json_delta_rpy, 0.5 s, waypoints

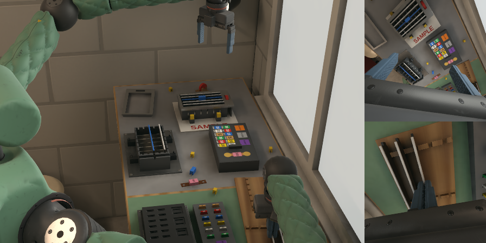R 584 -450 35, 0 0 -100, -70 72 0, 3. L 916 30 341, 0 0 -100, 0 -100 0, 110. Base. Camera -450 -1016 1127, 64 55 -54, 66 -75 1

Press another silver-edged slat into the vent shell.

{"right": {"position": {"x": 5.1, "y": 26.2, "z": 78.5}, "rotation": {"roll": -0.3, "pitch": -0.1, "yaw": 0.2}, "grip": 0.00}, "left": {"position": {"x": -0.5, "y": -0.3, "z": 0.4}}, "base": {"forward": 0.0, "left": -0.1, "turn_left": 0.0}}
